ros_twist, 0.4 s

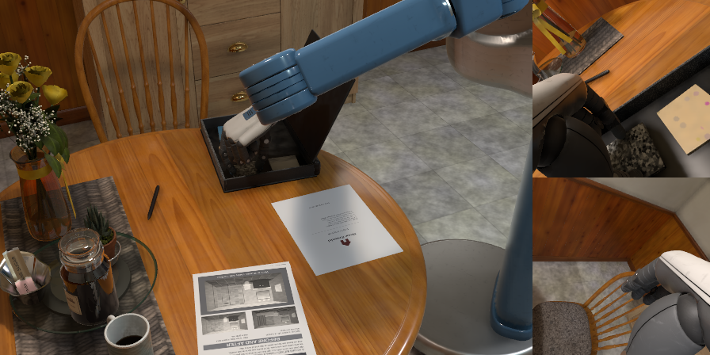R 861 -10 500, 0 0 -100, 100 0 0, 136, tips 21 -15 175, 30 148 177, 6 149 178, -18 150 173, -40 147 146. L 613 273 33, 0 1 -100, -77 -64 -1, 30, tips 22 -31 176, 22 -102 178, 9 -62 91, -14 -58 81, -30 -58 74. Camera -16 1580 1022, 33 -75 -58, -92 -39 -2

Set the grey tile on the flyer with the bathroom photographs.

right_twist: {linear: {x: 0.000, y: 0.000, z: 0.000}, angular: {x: 0.00, y: 0.00, z: 0.00}}
right_gripper: {position: 0.136}
right_thumb: {thumb_x: 0.000, thumb_y: 0.000, thumb_z: 0.000}
right_index: {index_x: 0.000, index_y: 0.000, index_z: 0.000}
right_middle: {middle_x: 0.000, middle_y: 0.000, middle_z: 0.000}
right_ring: {ring_x: 0.000, ring_y: 0.000, ring_z: 0.000}
right_little: {little_x: 0.000, little_y: 0.000, little_z: 0.000}
left_twist: {linear: {x: 0.001, y: 0.000, z: 0.050}, angular: {x: 0.00, y: 0.00, z: 0.00}}
left_gripper: {position: 0.016}
left_thumb: {thumb_x: 0.000, thumb_y: 0.000, thumb_z: 0.000}
left_index: {index_x: 0.000, index_y: 0.000, index_z: 0.000}
left_middle: {middle_x: 0.000, middle_y: -0.003, middle_z: -0.001}
left_ring: {ring_x: 0.001, ring_y: -0.004, ring_z: -0.004}
left_little: {little_x: 0.000, little_y: 0.000, little_z: 0.000}
